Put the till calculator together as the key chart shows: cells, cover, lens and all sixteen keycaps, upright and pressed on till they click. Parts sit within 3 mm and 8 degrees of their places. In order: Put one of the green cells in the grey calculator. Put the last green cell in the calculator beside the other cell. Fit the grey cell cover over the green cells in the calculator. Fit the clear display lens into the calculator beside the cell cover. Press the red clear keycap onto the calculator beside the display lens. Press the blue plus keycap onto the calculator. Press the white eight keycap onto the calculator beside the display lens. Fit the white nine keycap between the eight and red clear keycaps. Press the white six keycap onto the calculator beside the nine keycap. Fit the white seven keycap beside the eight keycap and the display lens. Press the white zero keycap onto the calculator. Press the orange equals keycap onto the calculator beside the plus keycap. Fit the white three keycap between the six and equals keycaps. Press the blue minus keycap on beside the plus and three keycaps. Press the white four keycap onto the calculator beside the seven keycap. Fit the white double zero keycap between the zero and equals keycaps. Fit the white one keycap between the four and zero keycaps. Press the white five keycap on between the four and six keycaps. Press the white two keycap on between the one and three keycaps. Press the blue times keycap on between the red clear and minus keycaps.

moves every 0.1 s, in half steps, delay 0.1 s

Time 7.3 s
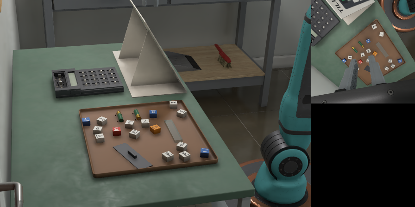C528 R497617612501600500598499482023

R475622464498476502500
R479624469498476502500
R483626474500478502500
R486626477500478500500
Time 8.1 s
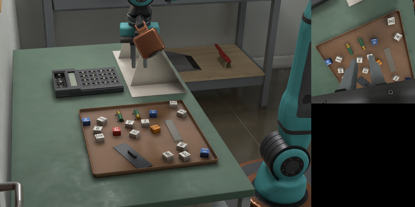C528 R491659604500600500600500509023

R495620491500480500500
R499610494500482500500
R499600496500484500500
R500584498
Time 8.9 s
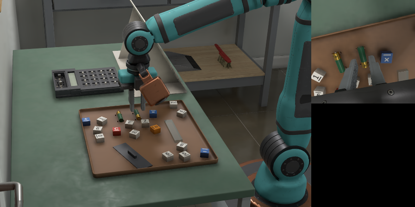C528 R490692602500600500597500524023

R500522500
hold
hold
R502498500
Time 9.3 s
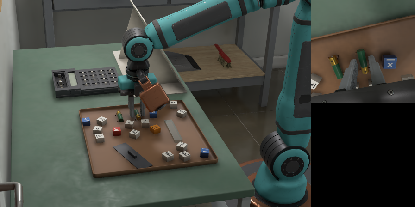C528 R489696602500600500597500525023

R502498500
hold
R502498500500500500477
hold
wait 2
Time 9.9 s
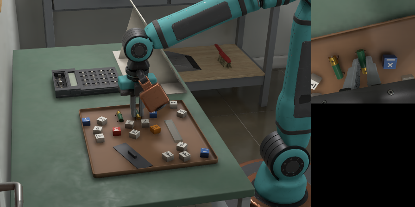C528 R489696602500600500597500525013

R502496500
R502488500
R502478500
R497464503500502502500
R494456507500506502500
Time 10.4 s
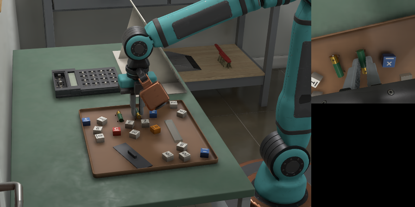C528 R489694602500600500597500525013

R486456515500514500500
R479462520500522500500
R474470523500530500500
R474478522500534500500
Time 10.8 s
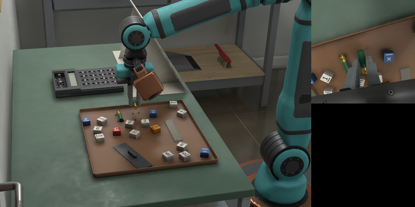C528 R487688605500600500599500516013

R472482524500540500500
R472486526500544500500
R469490529500546500500
R467492530500546502500
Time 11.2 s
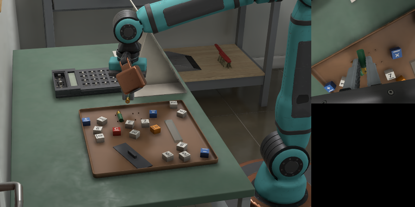C528 R482685609500600500600500492013

R465494530500548502500
R465494529500548502500
R466494530502548499500
R466496531502548499500
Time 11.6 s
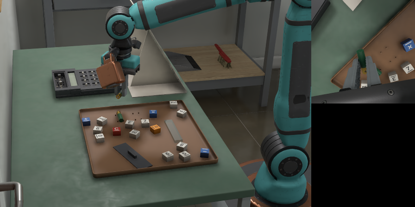C528 R475684614500600499593500463013

R466494532500548500500
R465494532501548502500
R465496531501548502500
R467496529501546502500
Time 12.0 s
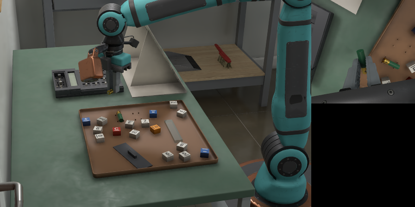C528 R469684620500600500579500438013

R466496528500546500500
R467496529500548500500
R466498529500548500500
R468498528502548501500
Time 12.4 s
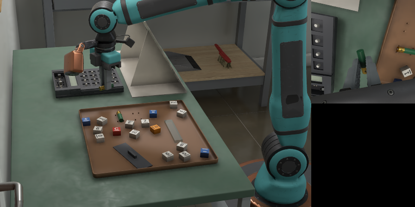C528 R462683625500600500555499416013

R467498529502548501500
R467498530502548501500
R467498529500548500500
R468498529500548500500
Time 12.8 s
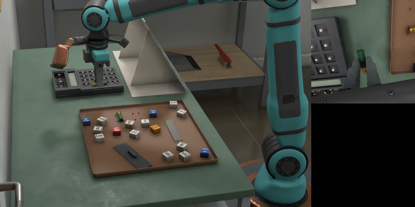C528 R456684630500600500528500404013

R467500528500548500500
R469500528502548500500
R468500528502546502500
R468500528500546502500
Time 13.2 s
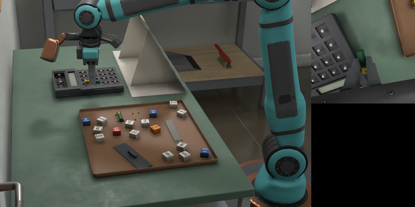C528 R451684635501600500503500400013

R468498528500548502500
R468498528500548500500
R468500527502548500500
R467500528500548500500
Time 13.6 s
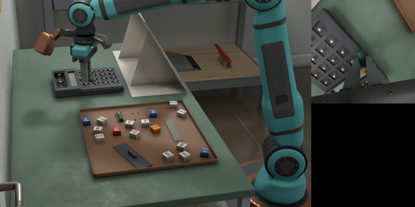C528 R444684640500600500471500404013

R468498526500548500500
R468498528500548500500
R467496529503548501500
R467498531503548501500
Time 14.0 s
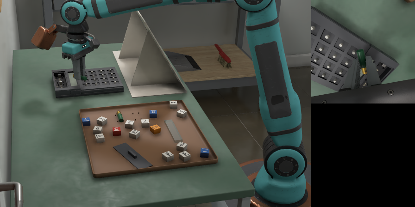C528 R438684645500600500444500417013

R465498531500548500500
R463498531500546500500
R463496531500546500500
R463496531500546500500
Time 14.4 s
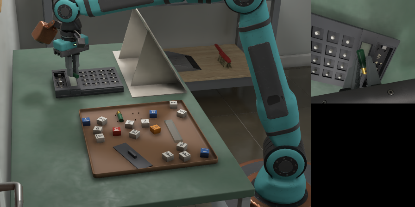C528 R433685650500600500425500433013

R464494530502546501500
R466496530500542500500
R469496528502538501500
R471496525500534500500
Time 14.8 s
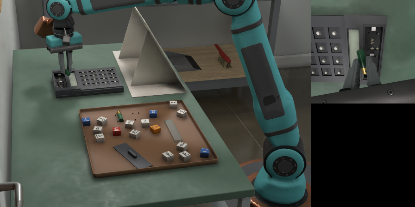C528 R426684656500600500410500456013

R472498522500528500500
R477500521500524500500
R482508515500518500500
R488518511502512501500
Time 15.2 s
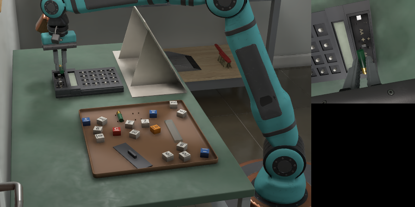C528 R421685660500600499404500473013

R495518505
R499514502
R502506499500502500500
hold
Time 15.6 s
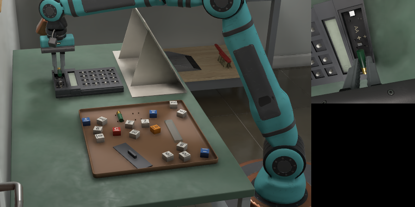C528 R420688661500600500403500475013

hold
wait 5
R503496497
hold
hold
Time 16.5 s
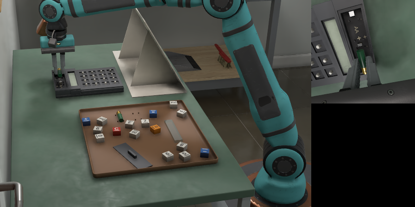C528 R420688661500600500403500476013

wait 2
R500502498
R500510498
R500516498
R502520500
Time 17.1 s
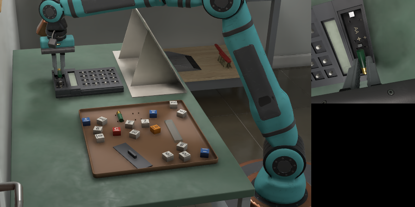C528 R420689661500600500403500476013

R502518500
R502516499
R502512499
R502510499
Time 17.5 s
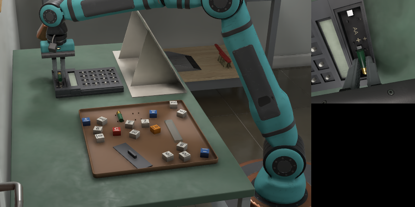C528 R420693661500600500403500476013

hold
R502502499
hold
hold
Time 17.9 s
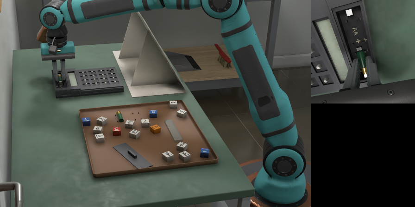C528 R420694661500600500403500476013

hold
R502498499500500500510
hold
R502498499500500500497
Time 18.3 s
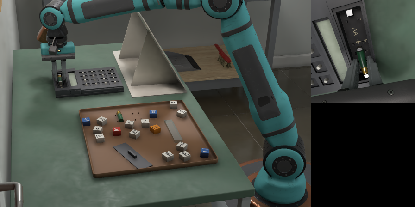C528 R420694661500600500403500476017

hold
hold
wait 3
R500496498500500502493
R500496498500500502493
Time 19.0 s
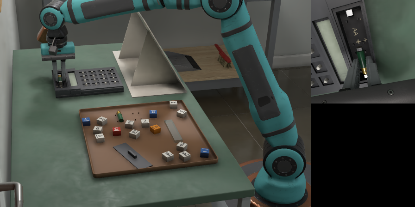C528 R420695661500600500403500476014

R502496499500500500487
hold
hold
hold
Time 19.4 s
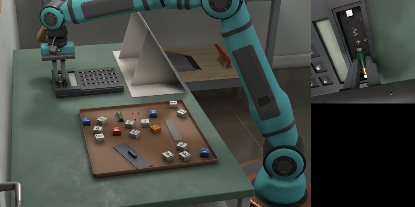C528 R420694661500600500403500476013

R502496500500500500510
hold
R502496500500500500497
hold
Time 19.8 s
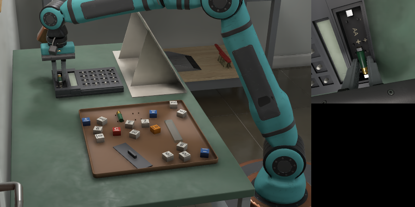C528 R420694661500600500403500476017

hold
hold
hold
hold
R500498498500500502493
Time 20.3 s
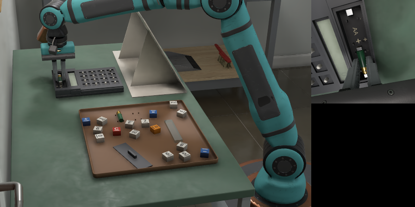C528 R420694661500600500403500476014

R500498498500500502486
hold
R502498499
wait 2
R502498499500500500510
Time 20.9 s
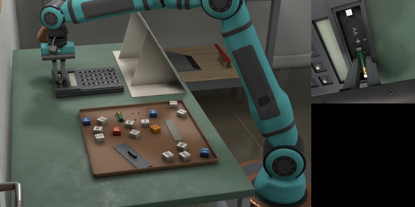C528 R420694661499600499403499476013

hold
hold
R502498499500500500497
hold
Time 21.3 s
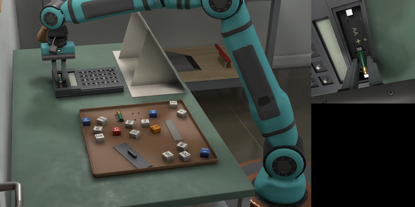C528 R420694661500600499403499476015

hold
hold
hold
hold
hold
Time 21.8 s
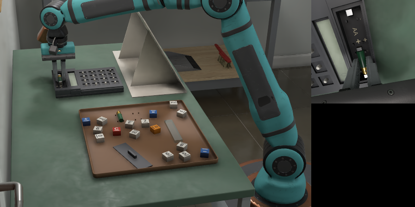C528 R420695661500600499403500476014

R502488499
R502480499
R502474499
R502472499
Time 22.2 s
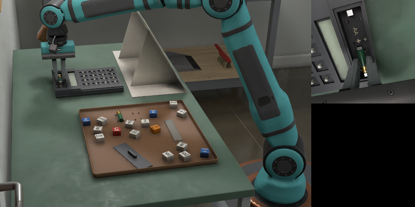C528 R420692661500600499403500476014

R500476498
R500482498
hold
hold
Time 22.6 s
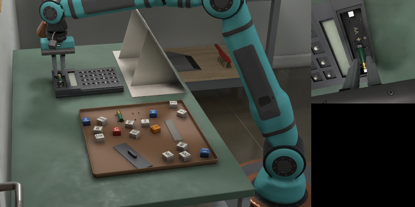C528 R420690661500600499403500476014

R502496499
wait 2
R504484499502500500509
R507470496
R522450487
R539442475
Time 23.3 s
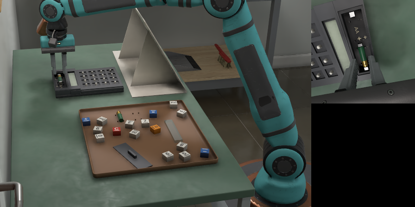C528 R420687660500600500403500476023

R566440459
R586446445
R602456431
R609468420
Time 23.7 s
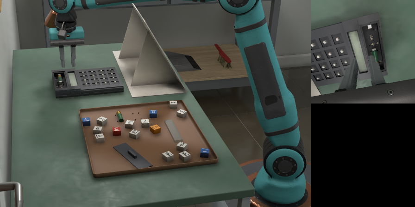C528 R434677652499600500403499476023

R610482412
R608490407
R601496401
R596498396499502498500
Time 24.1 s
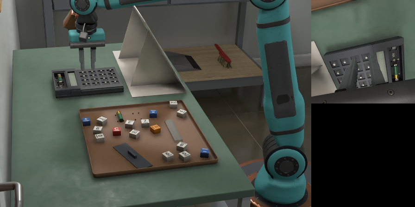C528 R450675639499600501403499476023

R587506390
R582512386
R575524386
R568532389
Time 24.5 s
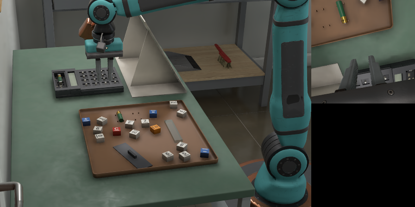C528 R465676620500600500403500477023

R557544400
R545550414
R532558436
R521560456
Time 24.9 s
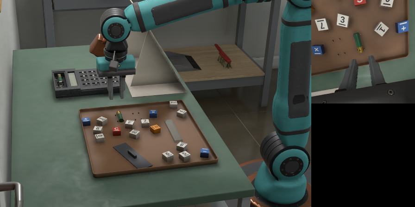C528 R474684603500600501403500477023

R512558476
R507550489500502502500
R503536497
R502524500
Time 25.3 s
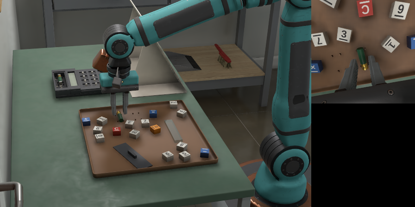C528 R476694599500600500403500477023

R502512500
hold
hold
hold
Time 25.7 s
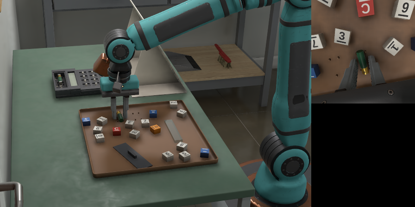C528 R476697599499600500403499478023

hold
hold
R502498502
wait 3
R500498500500500500477
hold
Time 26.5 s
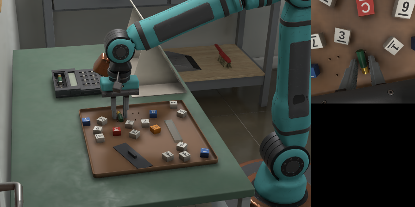C528 R476697599499600500403499478023

hold
hold
R502496500
R502484500
R502470502
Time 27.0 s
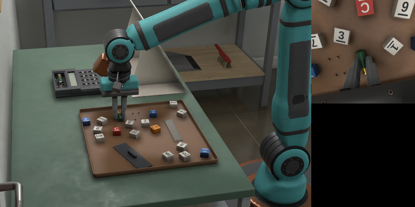C528 R476697599500600500403500478013

R503450513
R502438527
R488428551
R470428569
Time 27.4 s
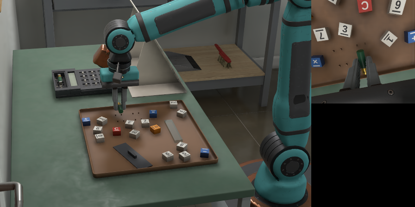C528 R476687603499600500403499478013

R445434586500498500500
R431446595
R420458599
R412470596
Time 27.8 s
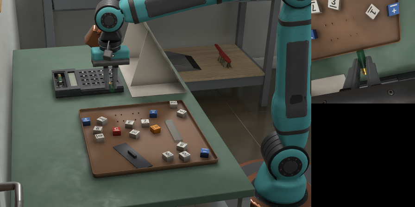C528 R467678616500600499403500477013

R406480593
R403490590502498500500
R399498587
R398504583
